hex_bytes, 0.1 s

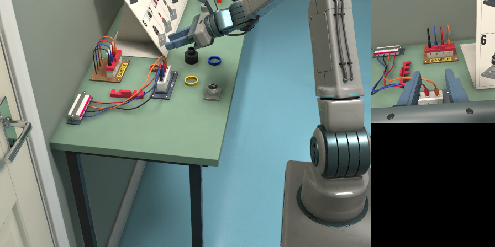R -69 934 1482, -88 44 15, 18 2 98, 37. Base. Camera 1066, -2 64 77, 100 3 0

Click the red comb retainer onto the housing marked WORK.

8337B58497647C588DA48800800800
